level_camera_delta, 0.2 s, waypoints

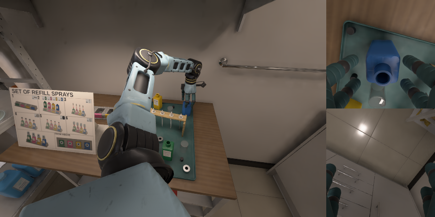R 519 257 -85, 0 100 0, -37 0 93, 112, tips 19 -66 131, 19 66 131, -19 66 131, -19 -66 131. L 148 461 612, 0 100 0, 10 0 -100, 56, tips 19 36 131, 19 -36 131, -19 -36 131, -19 36 131. Base. Head 68 40. Camera 566, 0 64 76, 100 0 0

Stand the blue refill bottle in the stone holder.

R500500500500500500500 L500515500500500500501t500500500i500500500m500500500r500500500 B500500500
